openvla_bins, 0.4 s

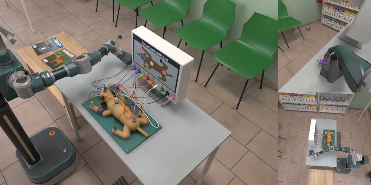R -63 -236 1826, 24 32 92, 85 38 -36, 1, tips 17 35 106, 21 57 108, 7 44 64, -10 41 57, -22 41 52. Base. Camera 1209, 0 -67 -74

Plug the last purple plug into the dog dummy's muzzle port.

122 93 66 91 88 115 0 128 126 129 128 129 129 128 128 128 127 130 127 128 128 128 128 128 128
